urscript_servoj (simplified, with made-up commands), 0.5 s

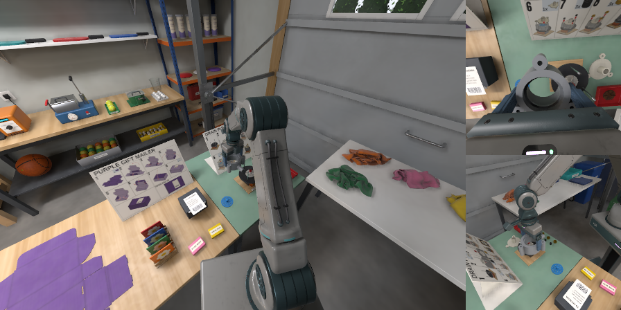R joints 0 37 3 93 -2 50 -24, 612 22 215, 0 0 -100, 47 -88 0, 95. Torso joints 604. Base. Camera 5 135 822, 72 -13 -68, -18 -98 0
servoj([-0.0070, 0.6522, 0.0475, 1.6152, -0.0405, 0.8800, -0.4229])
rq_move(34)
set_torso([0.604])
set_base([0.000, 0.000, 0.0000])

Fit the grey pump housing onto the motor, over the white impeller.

servoj([0.1589, 0.6904, 0.0401, 1.5560, -0.0379, 0.9010, -0.5968])
rq_move(57)
